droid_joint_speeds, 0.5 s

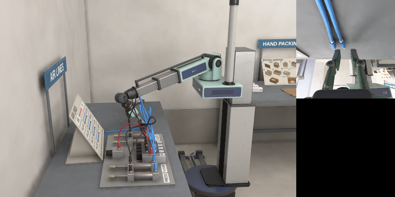R joints -26 77 142 142 11 -112 18, 565 297 857, -60 -9 -80, 15 -99 0, 25. Torso joints 718. Base. Camera 632 2211 1591, -5 -96 -28, -100 6 -1

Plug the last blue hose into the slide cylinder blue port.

[-0.05, 0.01, 0.011, 0.011, -0.11, -0.03, -0.19, 0.83, 0.000, 0.000, 0.000, 0.000]
